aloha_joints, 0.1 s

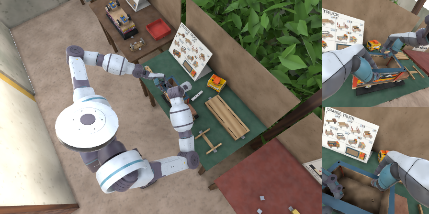R joints 57 12 -57 106 18 -89 69, 653 173 175, 1 27 -96, 100 -1 1, 3, tips 21 42 152, 24 75 155, 9 56 78. L joints 69 83 -85 120 97 -10 33, 551 265 175, 0 -75 -66, -100 1 -1, 3, tips 21 -41 153, 24 -74 154, 9 -55 79. Torso joints 543. Base. Camera 197 -449 1574, 16 39 -91, 84 -54 -9
[1.196, 1.445, -1.484, 2.086, 1.696, -0.166, 0.579, 0.03, 0.021, -0.041, 0.153, 0.024, -0.074, 0.154, 0.009, -0.055, 0.079, 0.995, 0.206, -0.995, 1.846, 0.306, -1.546, 1.208, 0.02, 0.021, 0.042, 0.152, 0.024, 0.075, 0.155, 0.009, 0.056, 0.078, 0.543, 0.000, 0.000, 0.000]

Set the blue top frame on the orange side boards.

[1.192, 1.438, -1.485, 2.081, 1.693, -0.161, 0.577, 0.00, 0.023, -0.057, 0.148, 0.026, -0.060, 0.149, 0.009, -0.055, 0.078, 0.992, 0.207, -0.995, 1.843, 0.308, -1.539, 1.206, 0.00, 0.023, 0.057, 0.148, 0.027, 0.058, 0.149, 0.009, 0.056, 0.078, 0.543, 0.000, 0.000, 0.000]
